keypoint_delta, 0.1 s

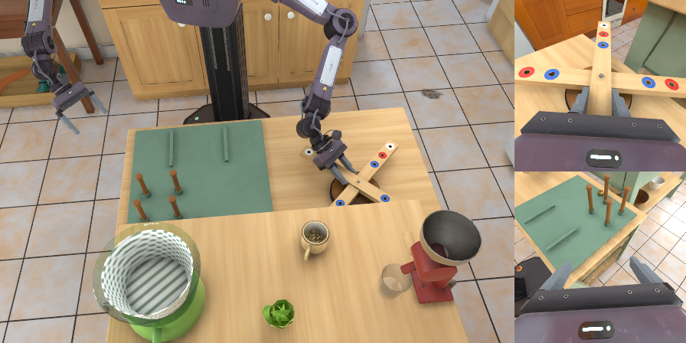R -595 1079 981, 55 71 -45, -58 -6 -81, 110. L 262 1194 815, 62 57 -54, -65 0 -76, 40. Camera 1268, -3 82 58, 100 3 0

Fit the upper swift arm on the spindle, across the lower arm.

R500500500 L501502499506503508493503493
